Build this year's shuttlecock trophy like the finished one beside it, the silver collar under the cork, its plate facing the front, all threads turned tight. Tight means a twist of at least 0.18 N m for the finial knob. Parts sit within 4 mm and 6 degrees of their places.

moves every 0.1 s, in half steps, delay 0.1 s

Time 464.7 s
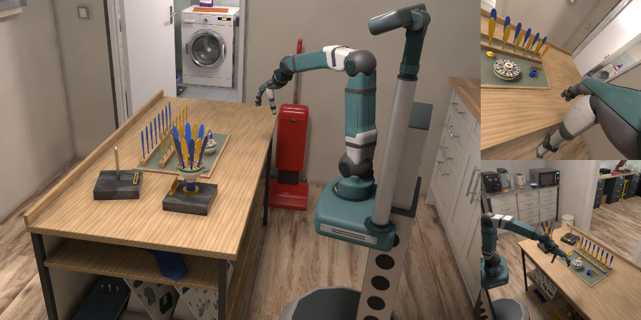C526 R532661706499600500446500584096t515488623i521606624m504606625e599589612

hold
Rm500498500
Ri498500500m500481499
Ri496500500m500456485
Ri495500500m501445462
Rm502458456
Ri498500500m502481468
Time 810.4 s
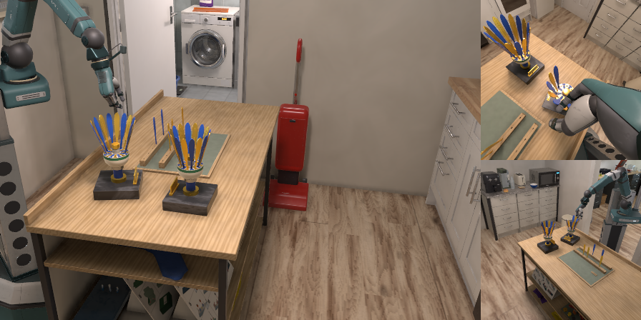C526 R398639650532583546498550413009t515530624i515563625m507543574e313537691

R533514546489466494500
R532516547489466494500
R532518547487466496500
R533520546487466496500
R534520547487466496500
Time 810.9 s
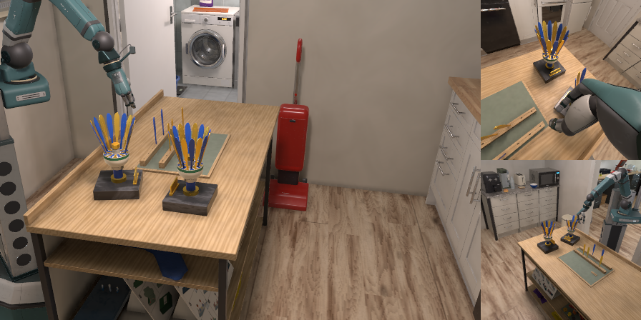C526 R406644662521587546529539413009t515530624i515563625m507543574e317538694

R533520549486466494500
R532522550486466494500
R532522550486466494500
R534524550487466496500
R534524550487466496500
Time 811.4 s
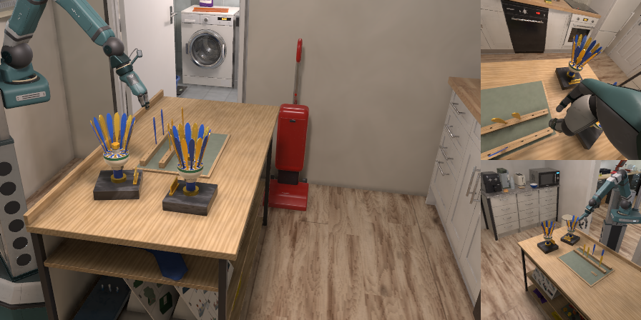C526 R414650674511591540557527422009t515530624i515563625m507543574e322540696

R533524552486466494500
R533524552486466494500
R533524552486466494500
R533526552486466494500
R532524553486466494500
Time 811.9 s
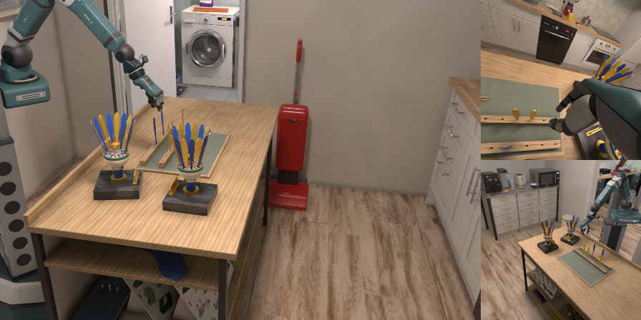C526 R423657687504596529580515442009t515530624i515563625m507543574e330545699

R532522553486468494500
R530522554485468495500
R530520554485466495500
R529520553485468495500
R527522549486470494500
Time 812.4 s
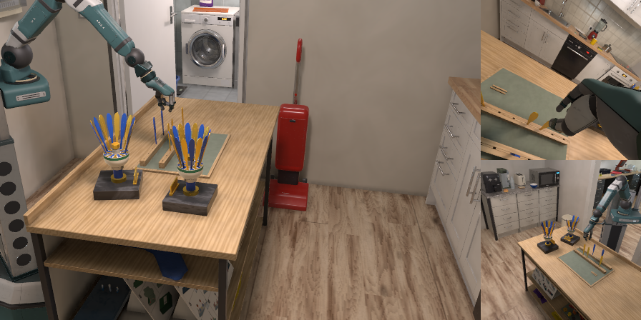C526 R431663700501599516595505468009t515530624i515563625m507543574e337550704

R521530539487476496500
R512540527492484497500
R505534514
R503518506499498499500
hold
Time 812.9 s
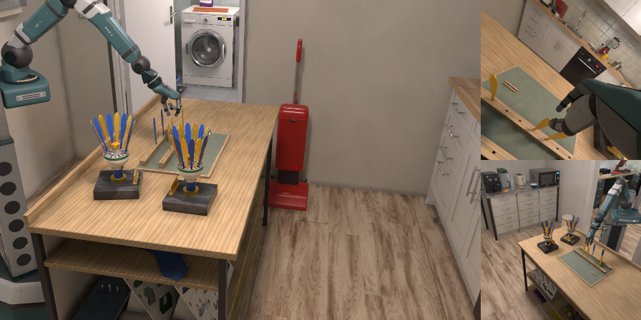C526 R435671706501600508599500483009t515530624i515563625m507543574e343555707

R499500501500500500500
hold
R499508501499500499500
R497520500497496494500
R496528501496496493500t500501500i500499500
R499526501
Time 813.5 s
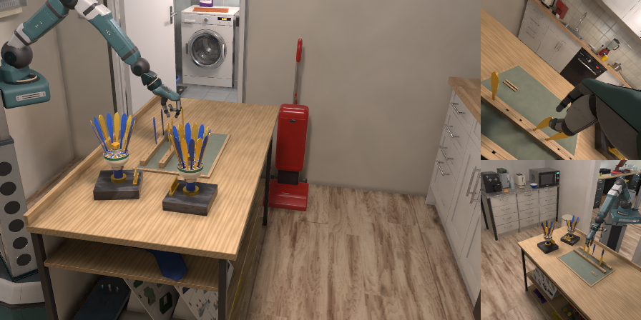C526 R435673707503600507599498484009t515530624i515563625m507543574e344557707

R499522501t500502499i500497499
R500520500t500506498i501493498m500500498
R500514500t500501500i500498500m500501500
Rt500504499i500496499m500500498
Rt500504499i500496499m500500497
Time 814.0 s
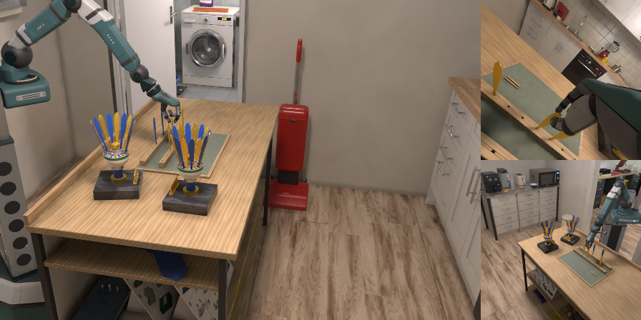C526 R434679707505600506599496485002t515534623i516558624m507543573e347560707

Rt500501501i500498501m500500501
Rt500500502
Rt500500501i500499501
Rt500503500i501495500
Rt500505500i501495500
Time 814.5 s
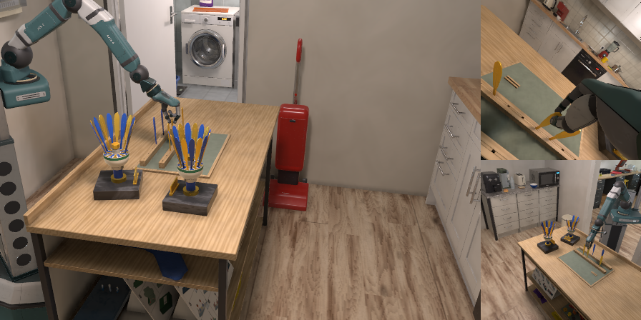C526 R434679707505600506599496485000t515535624i516557626m507544574e347560707

Ri501495500
Rt500504500i500498499
Rt500502499i500496498
R500502500t500506497i501493497m500500497
Rt500508497i501493497
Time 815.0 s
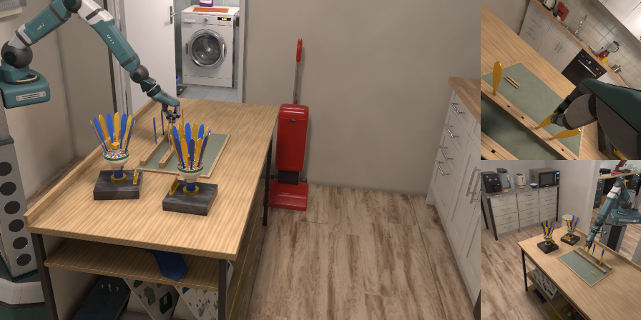C526 R435679707505600506599496485000t515538625i517552626m507544574e347560707

Rt501509497m500500497
R497498500t501508497i501495498m500500497
R497480500m500500497
R497460500m500500497
R492442494503504500500
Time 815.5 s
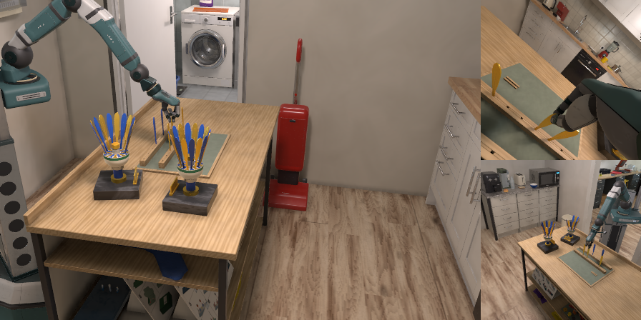C526 R435676707505600506599496485000t515537624i517550625m507544569e346559707

R486438486504510501500m500500497
R478442468510518504500
R466446453514528506500
R460446441517532506500i500497499m500500497
R459448437517534506500
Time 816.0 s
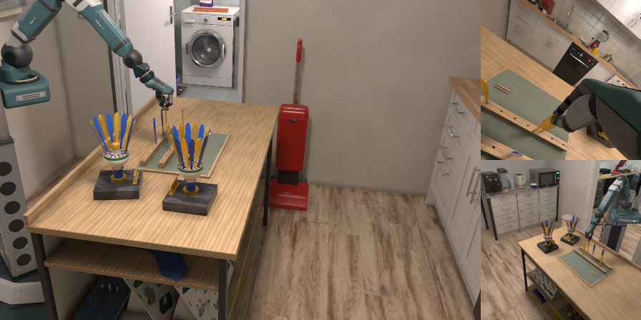C526 R428661699504599514595501469000t515537624i517549625m507544566e336549705

R462448434515534507500
R463448433515534507500m500501499
R463448430514536506500
R465448429514536506500
R466446427514536506500
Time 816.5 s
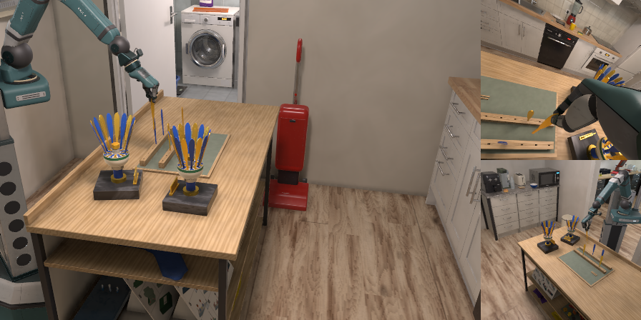C526 R418647683506596527580512441000t515537624i517550625m507545563e324540701

R466444427514536506500
R465446426514536506500
R465446426514536506500
R466446424513536504500
R465446426511534506500
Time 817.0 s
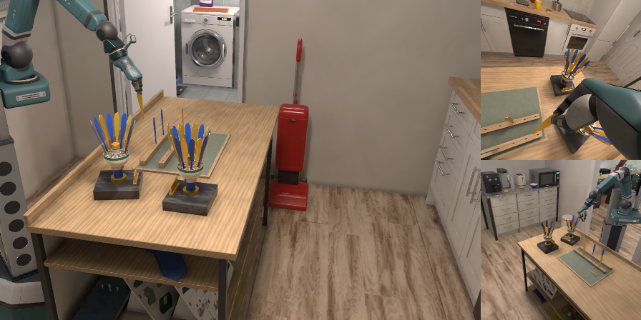C526 R409632665512592537556524420000t515537624i517550625m507545563e313536698

R465448426513534507500
R465448426513536507500t503509498
R463452424513536504500
R463458424513536504500
R463464424511536506500
